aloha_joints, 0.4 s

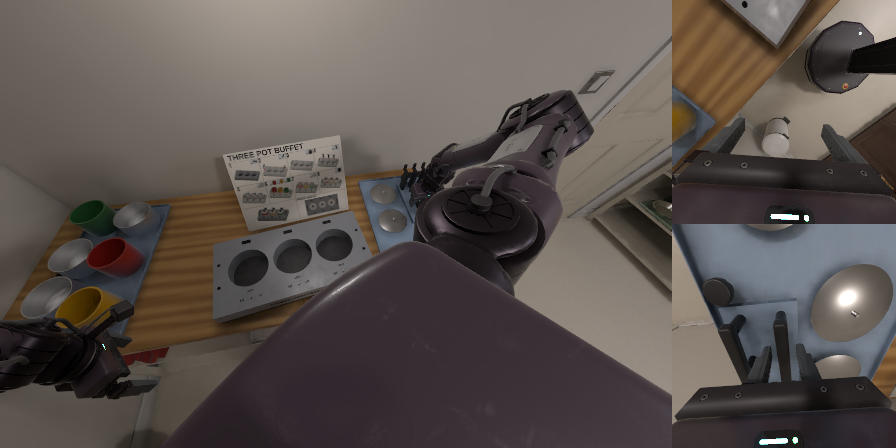R joints 76 94 -133 68 -24 14 -63, 234 -719 62, 16 -13 -98, 64 77 1, 34. L joints 110 41 -128 112 -61 5 -113, 435 193 215, 0 -1 -100, -100 -1 0, 110. Torso joints 922. Base. Head -49 55. Camera 101 -57 762, 37 -43 -82, -76 -65 0
[1.920, 0.722, -2.238, 1.946, -1.071, 0.092, -1.973, 1.00, 1.322, 1.646, -2.317, 1.194, -0.411, 0.246, -1.103, 0.31, 0.922, 0.000, 0.000, 0.000, -0.861, 0.962]

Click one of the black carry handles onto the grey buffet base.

[1.920, 0.722, -2.238, 1.946, -1.071, 0.092, -1.973, 1.00, 1.321, 1.645, -2.318, 1.193, -0.411, 0.247, -1.103, 0.00, 0.922, 0.000, 0.000, 0.000, -0.861, 0.961]
